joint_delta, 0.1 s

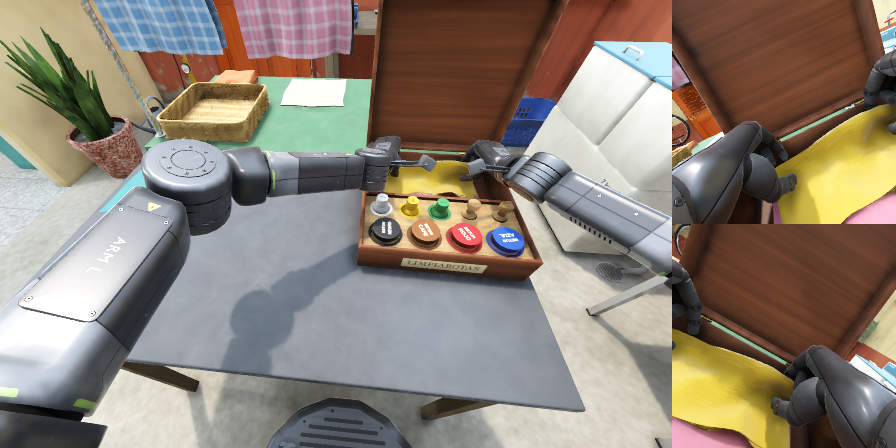R joints 79 50 -79 82 34 -32 62, 711 -274 854, 43 17 -88, 90 -3 44, 12, tips 15 28 124, 15 66 125, 6 44 74, -10 40 66, -21 39 59. L joints 96 2 -108 62 26 -40 104, 716 -101 854, 41 -31 -86, -90 4 -44, 11, tips 15 -28 124, 15 -66 125, 6 -43 74, -10 -41 65, -21 -40 59. Torso joints 203. Base. Head 5 42. Camera 144 5 1283, 64 7 -76, 9 -100 -1

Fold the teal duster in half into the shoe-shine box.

R502501500501503499498501t500500500i500501500m500500500l500500500 L502500501501503499498501t500500500i500499500m500500500r500501500l500500501 B500500500
